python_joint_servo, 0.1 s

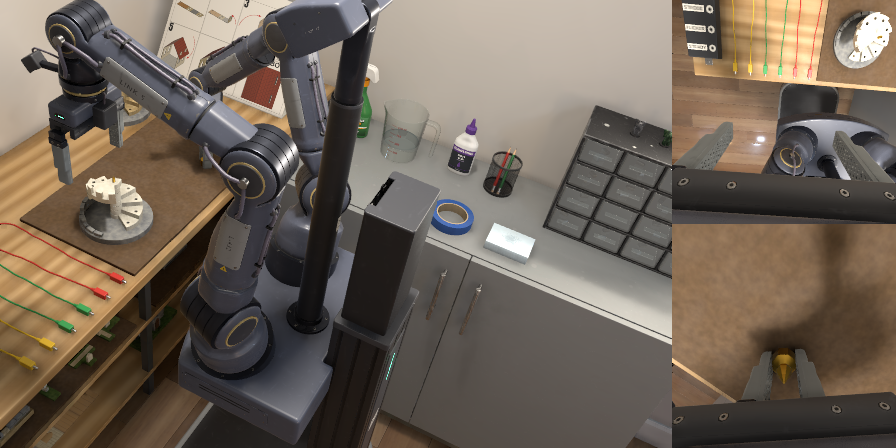R joints -30 26 -48 111 0 45 -61, 407 -285 883, 0 0 -100, 74 -67 0, 24. L joints -111 22 -114 75 0 113 -5, 303 218 1246, 0 0 -100, 0 -100 0, 110. Torso joints 463. Base. Camera -359 936 1983, 24 -71 -66, -89 -43 14
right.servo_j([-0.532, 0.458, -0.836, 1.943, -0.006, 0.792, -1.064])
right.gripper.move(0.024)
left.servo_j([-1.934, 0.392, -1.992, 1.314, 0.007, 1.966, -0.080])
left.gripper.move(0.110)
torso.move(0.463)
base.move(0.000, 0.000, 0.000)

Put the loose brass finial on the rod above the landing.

right.servo_j([-0.532, 0.456, -0.835, 1.942, -0.007, 0.794, -1.067])
right.gripper.move(0.000)
